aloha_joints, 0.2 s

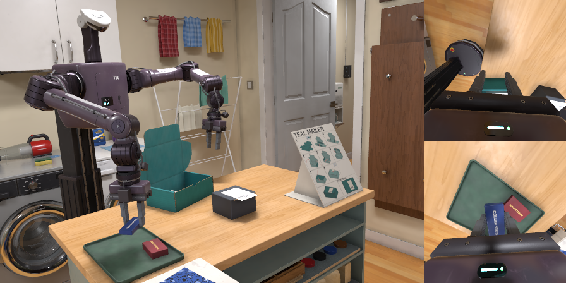R joints 91 52 -114 66 -67 11 4, 547 -422 939, 1 2 -100, 98 21 1, 39. L joints 101 51 -110 97 -74 12 30, 490 239 1020, -4 -13 -99, 96 -28 0, 44. Torso joints 830. Base. Camera 1214 -1204 1366, -44 88 -20, 90 44 -5
[1.756, 0.891, -1.917, 1.693, -1.285, 0.210, 0.521, 0.40, 1.584, 0.901, -1.998, 1.150, -1.171, 0.183, 0.070, 0.35, 0.830, 0.000, 0.000, 0.000]

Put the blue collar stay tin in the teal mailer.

[1.755, 0.889, -1.917, 1.689, -1.284, 0.210, 0.520, 0.40, 1.617, 0.931, -1.966, 1.378, -1.194, 0.120, 0.047, 0.22, 0.830, 0.000, 0.000, 0.000]
